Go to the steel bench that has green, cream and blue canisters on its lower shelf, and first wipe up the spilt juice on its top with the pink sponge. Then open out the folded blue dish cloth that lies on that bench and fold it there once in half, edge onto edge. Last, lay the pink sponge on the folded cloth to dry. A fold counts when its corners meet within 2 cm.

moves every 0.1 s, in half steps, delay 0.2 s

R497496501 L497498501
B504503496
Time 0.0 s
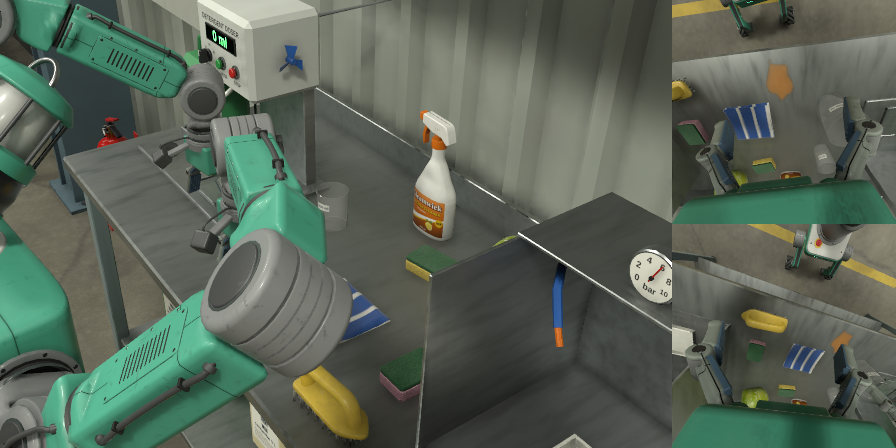C534 R469667459500600500435500576116e485607376 L442683537500600500434500575116e367591522

B514511486
B527521474
B536528466
R494498515 B538530464
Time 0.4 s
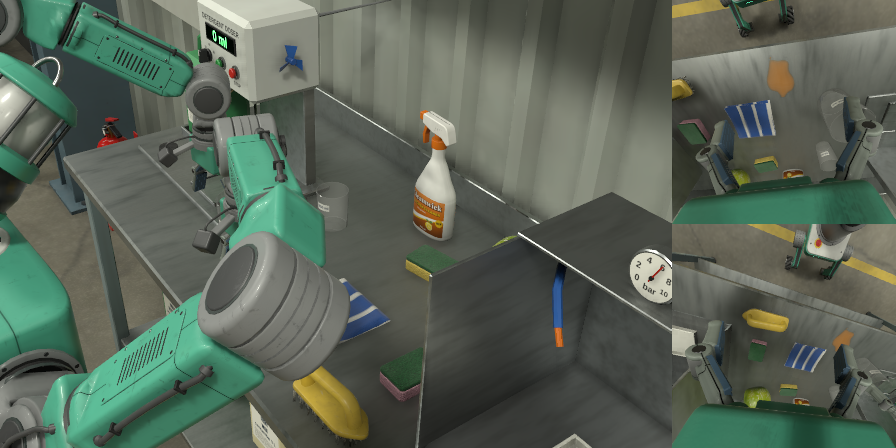C534 R471667459500600501437499577116e484607377 L446683538500600501436499577116e369591525

L492498507 B533526468
B523517478
B510506490
hold
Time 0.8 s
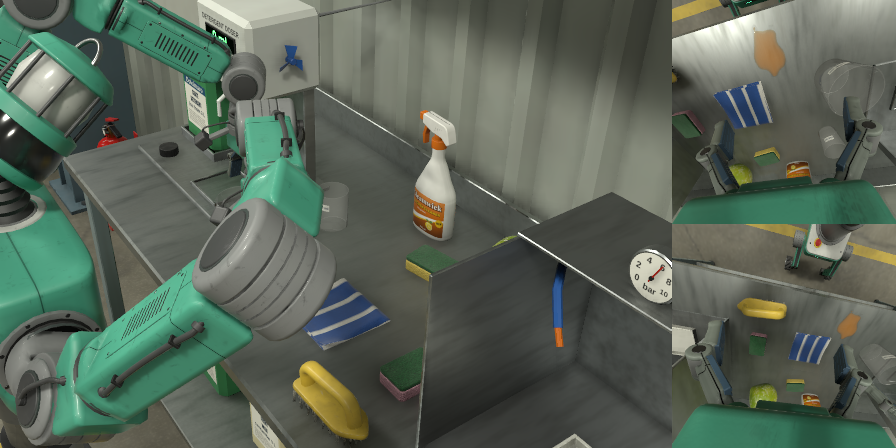C534 R475667472500600499445500583116e481606386 L458684552500600499444501583116e381591544

hold
hold
hold
hold
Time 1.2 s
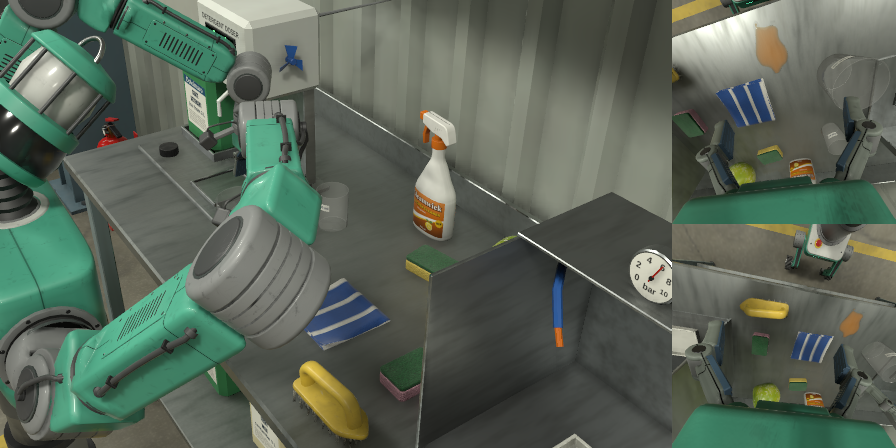C534 R476667469500600501445499584116e481608384 L460683549500600500445500584116e384591545

hold
hold
hold
hold
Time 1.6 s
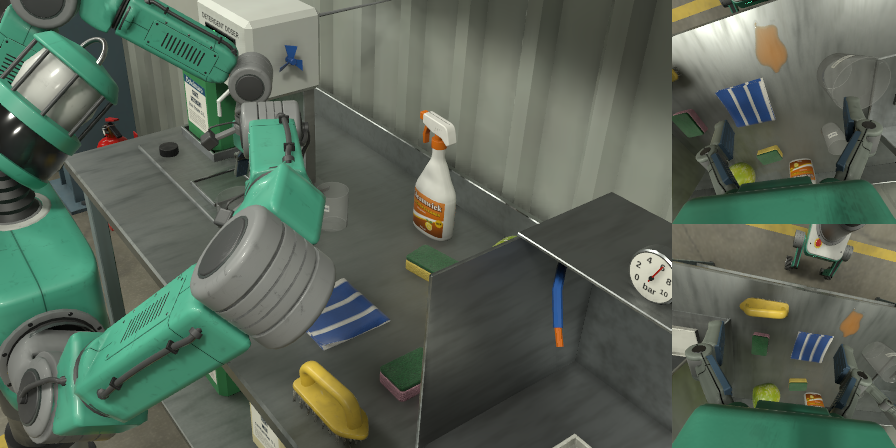C534 R476667470500600500445500584116e481607386 L460684551500600500445500584116e384591546

R498498499
R498502503499500502500
R498514511498498508500e504496521
R501530522495496516500e504492537
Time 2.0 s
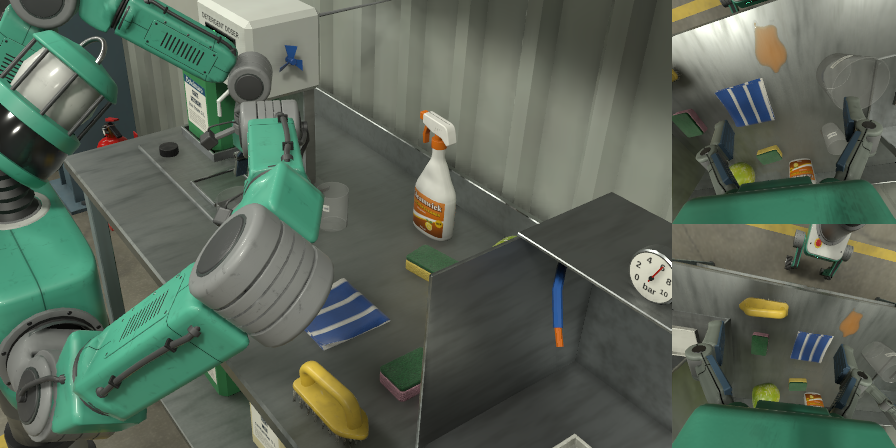C534 R476667470499600500445500584116e481607386 L460683551500600500445500584116e384591546

R506546534492496521500e506490554
R514562540493496524500e506490570
R525576544495498525500e505492579
R537588544499502522500e504494590
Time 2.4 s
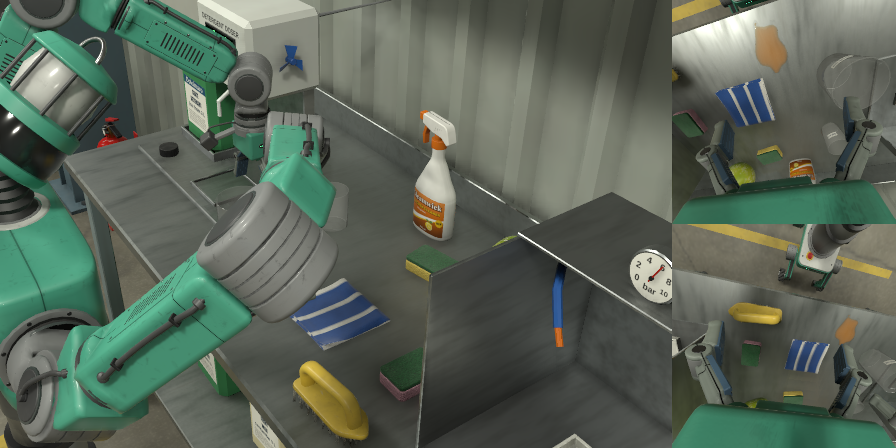C534 R478675475487599496444496582116e482605393 L460684550500600500445500584116e384591546

R552594542503506515500e501498598
R569598537505506507500e499502601
R585598528505506499500e496510604
R598590517507506488500e491514601
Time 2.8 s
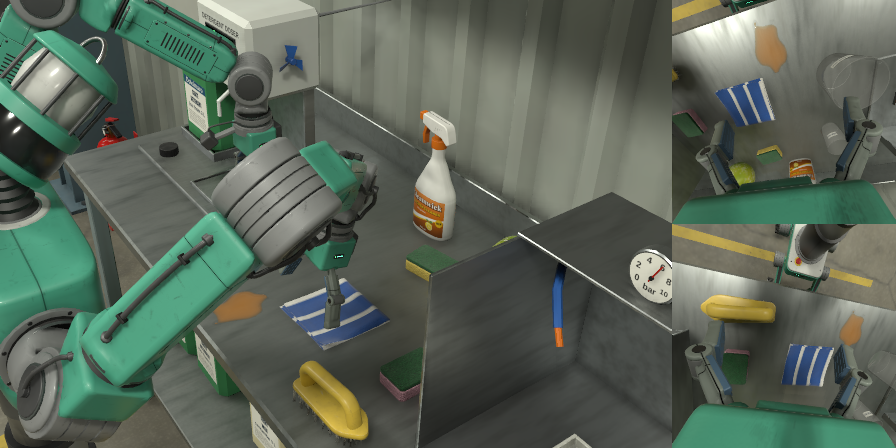C534 R488695484472596495446488584116e482604412 L460683551500600500445500584116e384591546

R606576508506504478500e487516594
R607560502504500472500e485518586
R600542498503498471500e486520577
R587526497502496473500e485518563
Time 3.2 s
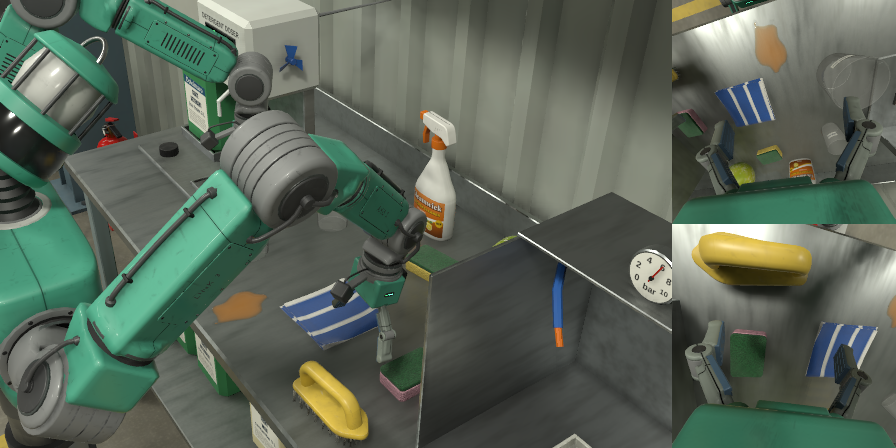C534 R510714487480598499448490585116e481606433 L460683551500600500445500584116e384591545

R566512497501496478500e486514548
R541504496500496484500e491512532
R520498498501498491500e497506517
R504496500500500496500e500504507
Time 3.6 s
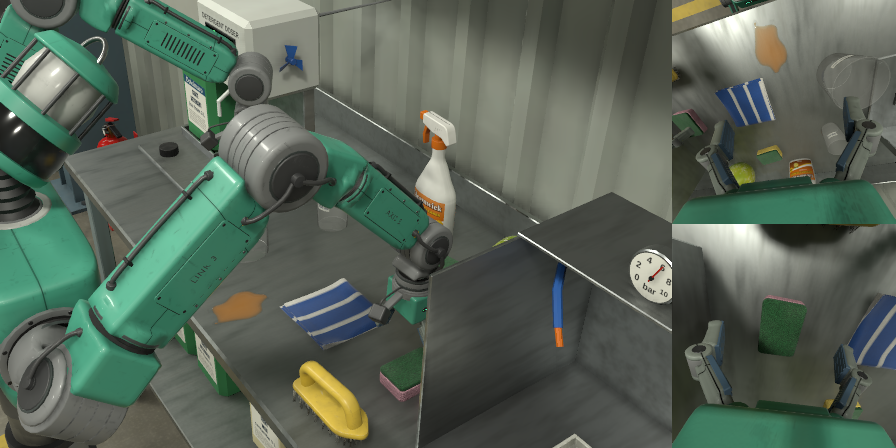C534 R527720486497600500445498583116e478610446 L460684551500600500445500584116e384591545

hold
hold
hold
hold
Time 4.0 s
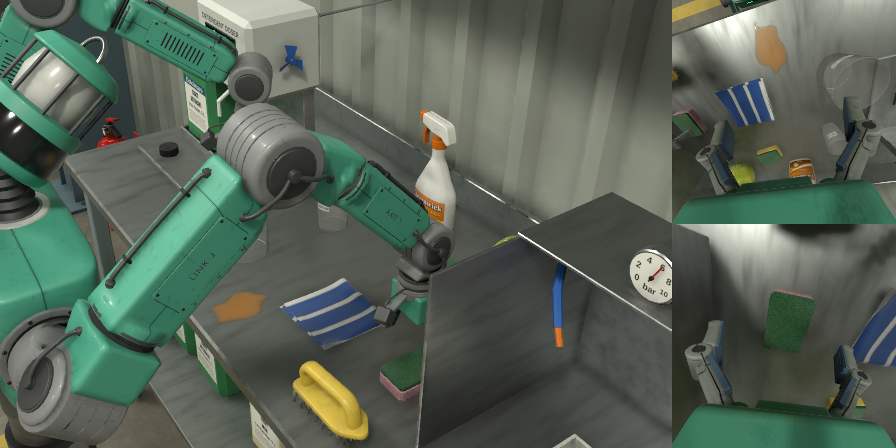C534 R529720486500600500444500583116e477610448 L460684551500600500445500584116e384591545

hold
R495494501
R493494500
hold
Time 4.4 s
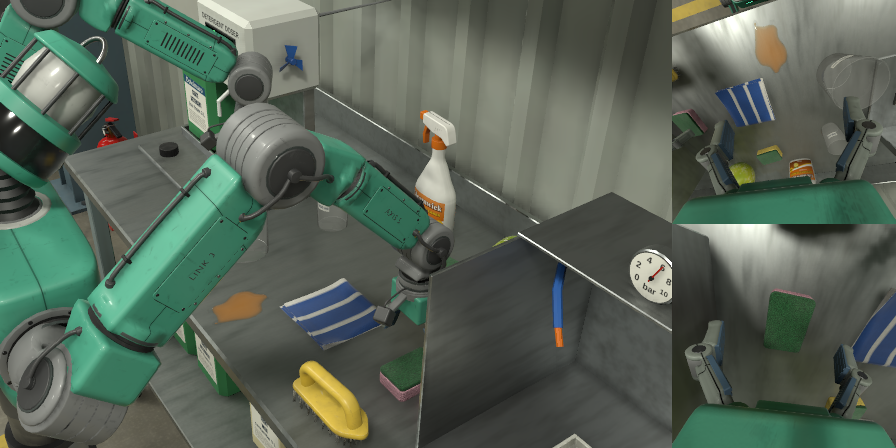C534 R529720486500600500444500583116e477610448 L460684551500600500445500584116e384591545

hold
R497500501500500500470 L492498502500500500460
R499524502 L468494516500500500460
R498548503 L439492530500500500460
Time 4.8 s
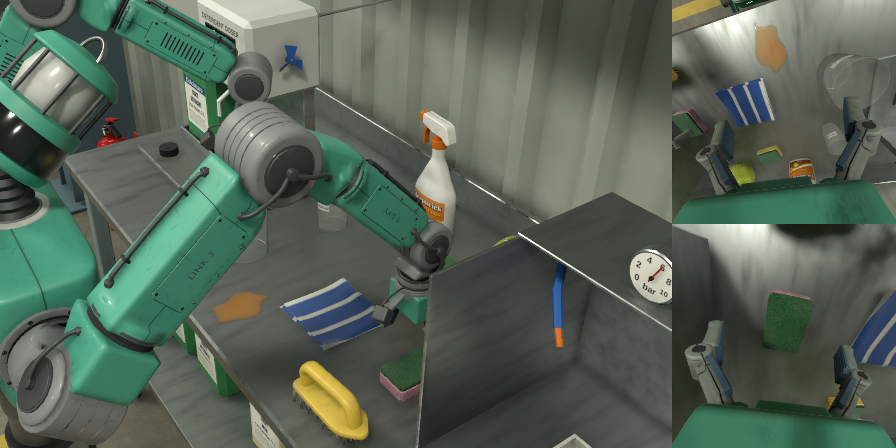C534 R528720487500600500444500583116e477610448 L460684551500600500445500584116e384591545

R496554502501500498500 L421490540
R496544502 L411490543500498500500
R497524501501500498460 L407488546
R497506501500500500460 L414488541
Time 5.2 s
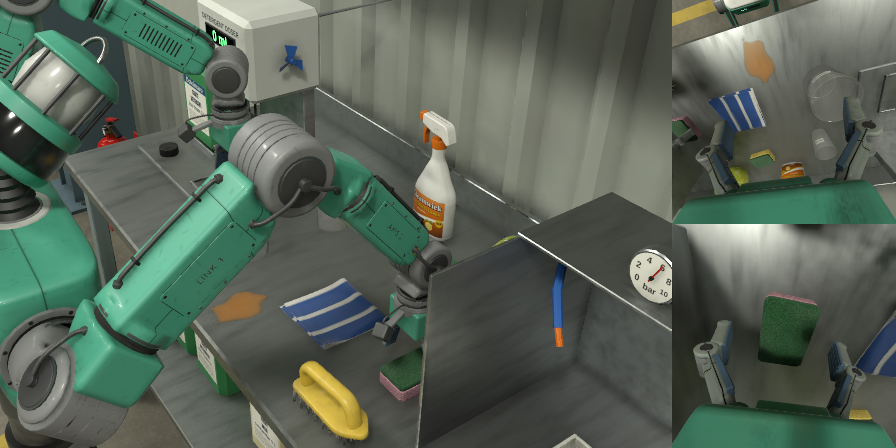C534 R529730487500600500444500583094e480614450 L448683557500600500445500583116e375588548

R497498501500500500471 L447492525500500500460
L481496510500500500460
L500498500501500503460
R499500497 L501498498501500503460
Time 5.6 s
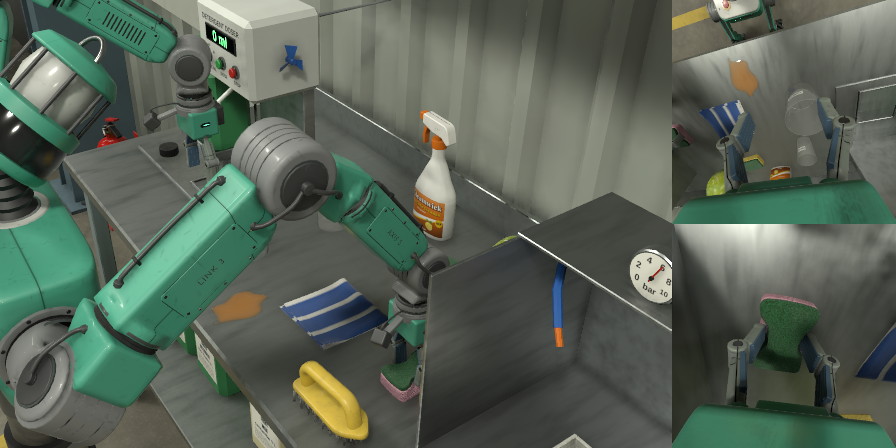C534 R528732487500600500444500583045e481616451 L433681564501600500444501583076e360584552

L499498497500500500463
hold
hold
hold
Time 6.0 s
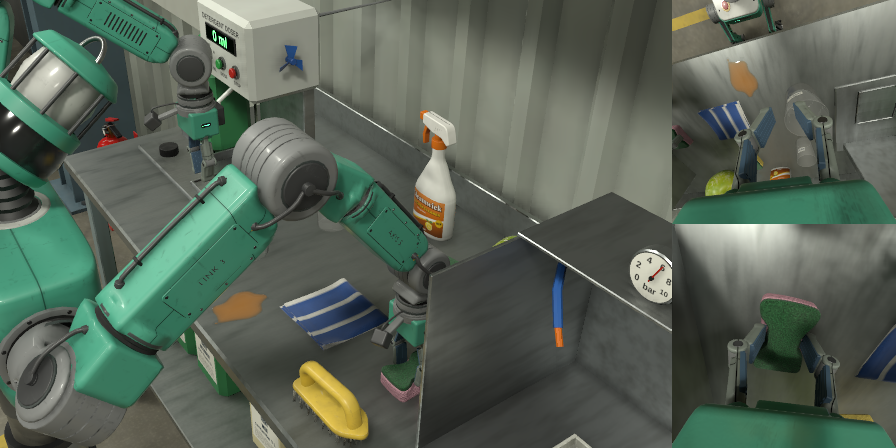C534 R529732487500600500444500583045e481616451 L433681564500600500444500583026e360584552

hold
L498496499
L497494498
hold
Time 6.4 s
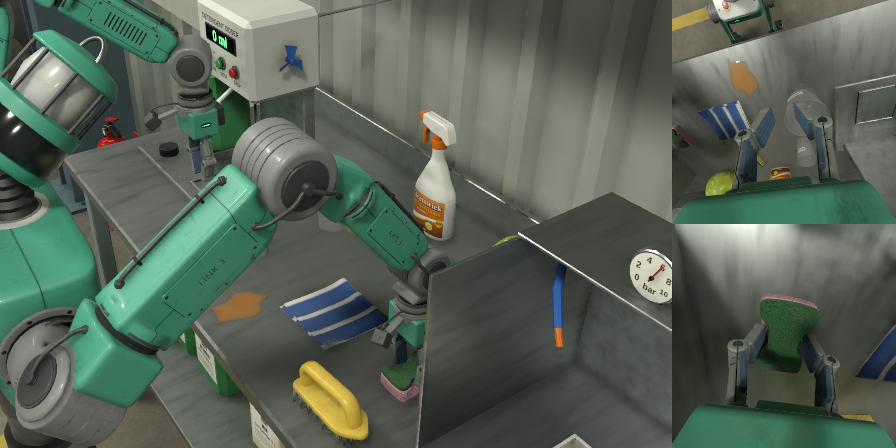C534 R529732487500600500444500583045e481616451 L433681564500600500444500583026e360584552

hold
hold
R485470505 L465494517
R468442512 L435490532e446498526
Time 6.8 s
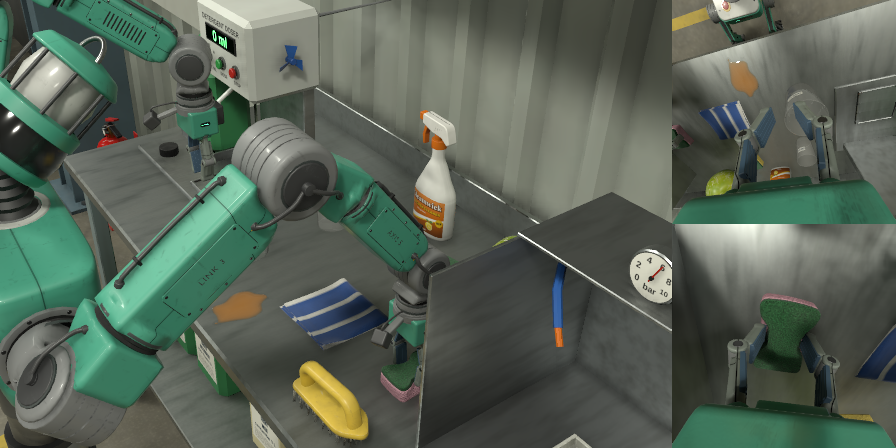C534 R529732487500600500444500583044e481616451 L433681564500600500444500583026e360584552

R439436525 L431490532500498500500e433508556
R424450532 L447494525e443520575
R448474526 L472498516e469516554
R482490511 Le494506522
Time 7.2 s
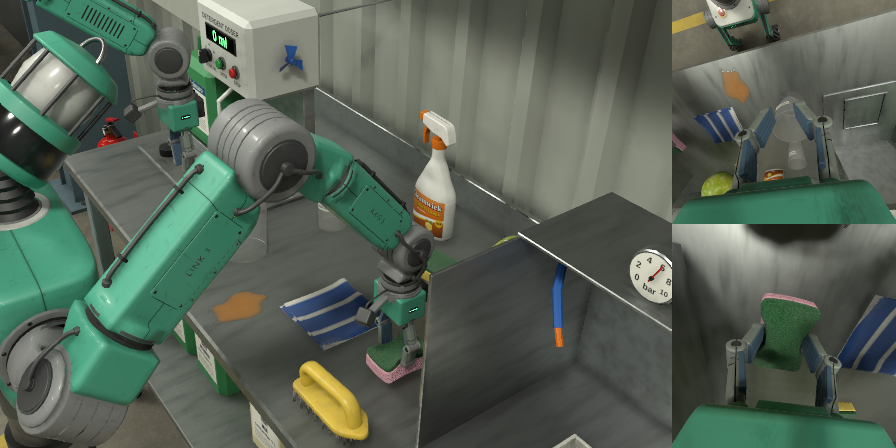C534 R520722491500600501444500583049e474610451 L422679569500600500444500583026e350584558

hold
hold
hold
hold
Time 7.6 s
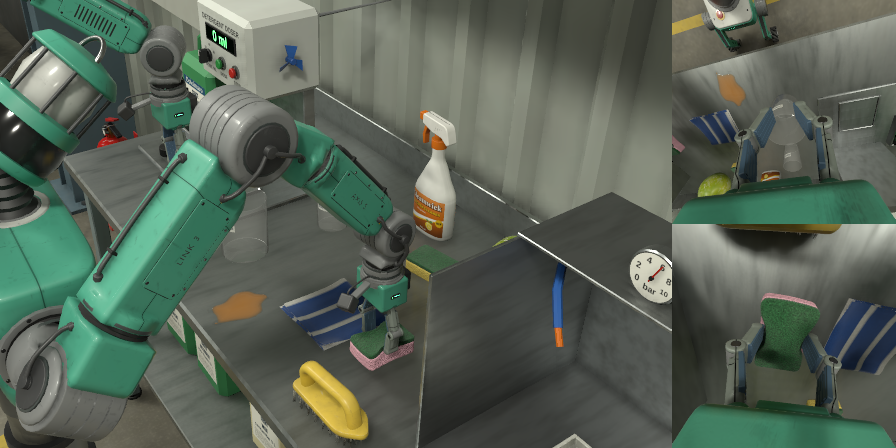C534 R516720494500600500444500583049e469607453 L420680572500600499444500583026e345586565

R500498496 L498496496
hold
R500498496
L500498496
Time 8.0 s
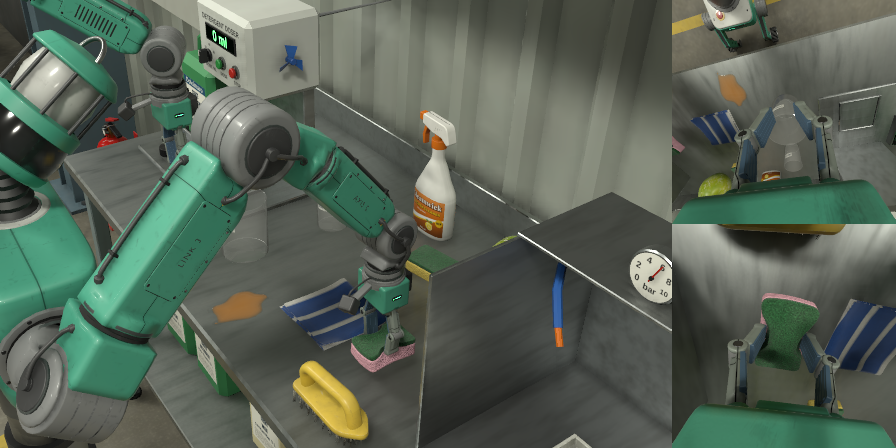C534 R516720493500600500444500583044e470607452 L420680571500600500444500583026e345586564

hold
hold
Re511504493
Re529506473
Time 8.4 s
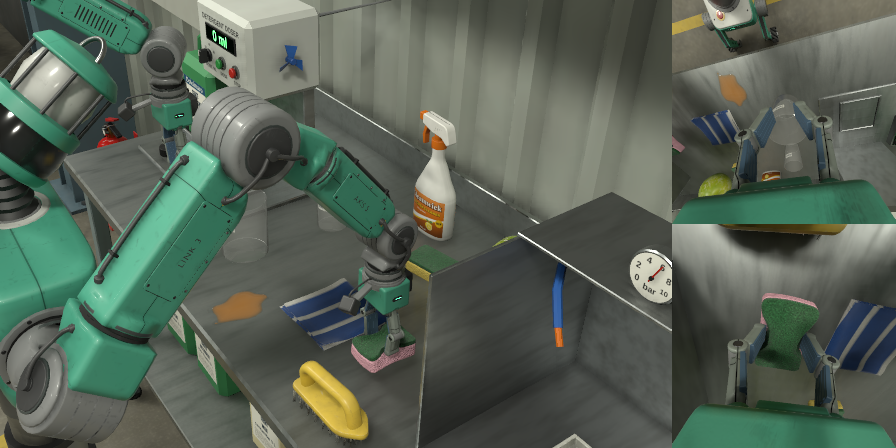C534 R516720493500600500444500583044e470607452 L420680571500600500444500583026e345586564

Re543510458
Re549514452 L499496497
Re549518452
Re549524452
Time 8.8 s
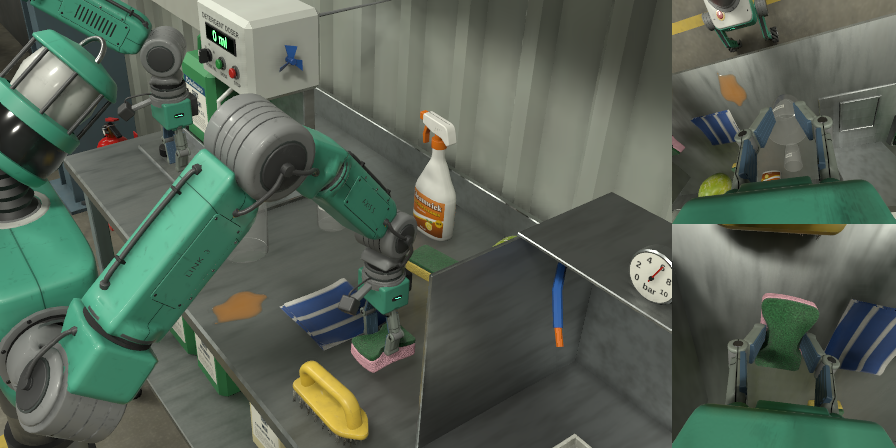C534 R516720493500600500444500583044e475607447 L420680571500600500444500583026e345586564

Re549528452
Re551534451
Re551540451
Re549546452
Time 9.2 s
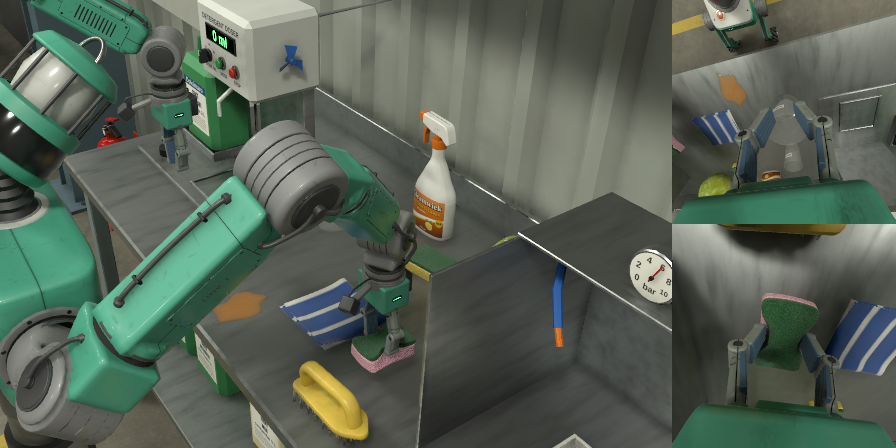C534 R516720493500600500444500583044e484611436 L420679571500600500444500583026e345586564

R473496510e527530477
R436492528e496500514
R407492541e475482543
R400494546500498500500e467480553
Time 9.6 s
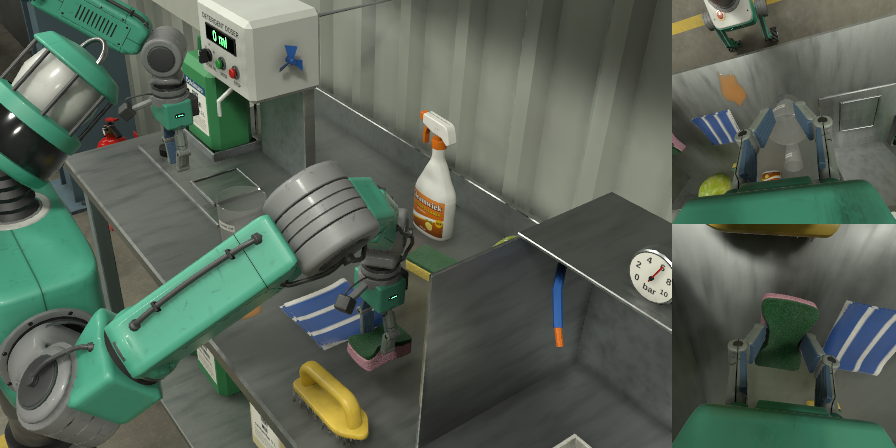C534 R513720494500600500444500583044e493618426 L421679570500600500444500583026e345586564

R402496545e466484554
R403496544e466486554
R402498543500500500500e463488557
R403498541e460490558
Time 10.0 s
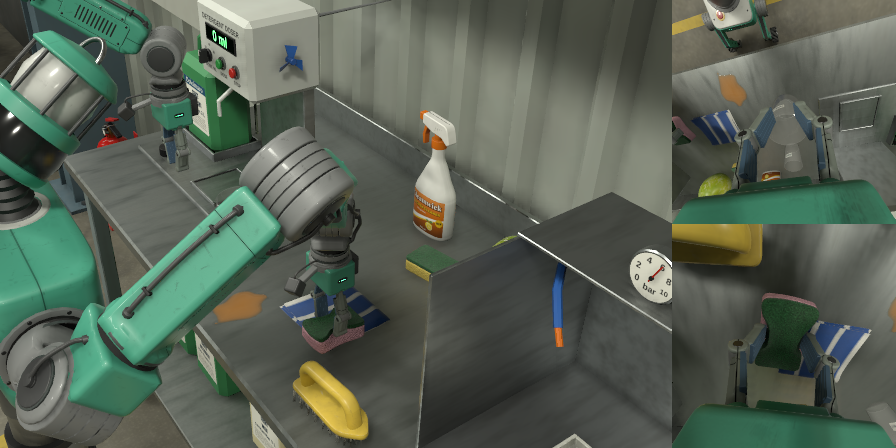C534 R492720505500600500444500583044e486613436 L420679571500600500444500583026e345586564

R404500542e458494557
R404502542e458498557
R408512539e459506559
R413524540e457512563
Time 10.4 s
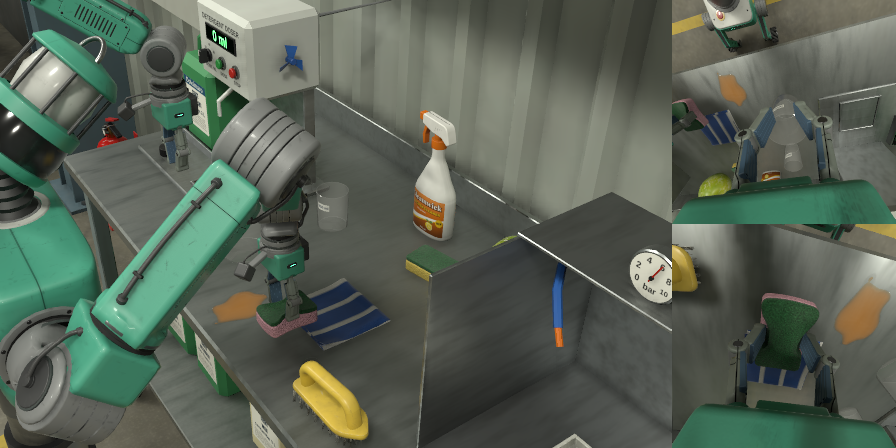C534 R471720514501600500444501583044e476610449 L420680571500600500444500583026e345586564

R427534530e464520558
R449538521
R473528510
R490512501
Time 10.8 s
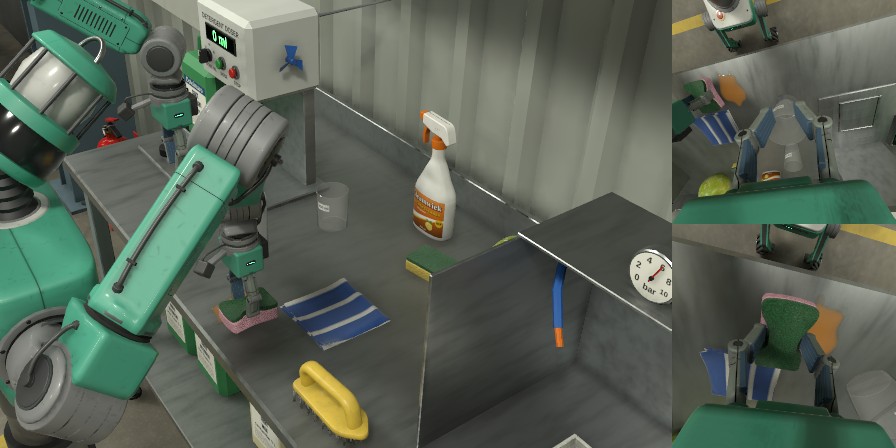C534 R454726522501600499444501583044e467612462 L420680571500600500444500583026e345586564

hold
hold
R499498497
R494512506
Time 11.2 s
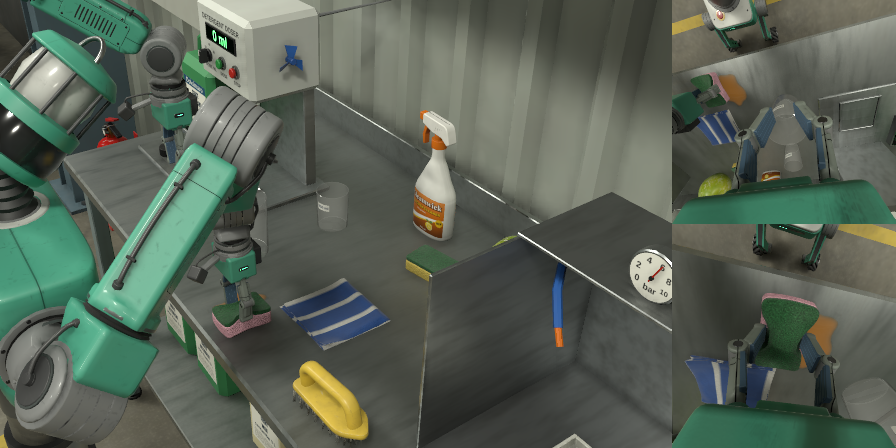C534 R452729524500600500444500583044e464614466 L420680571500600500444500583026e345586564

R488524516
R480520527
R474508533
R469504538e489524528
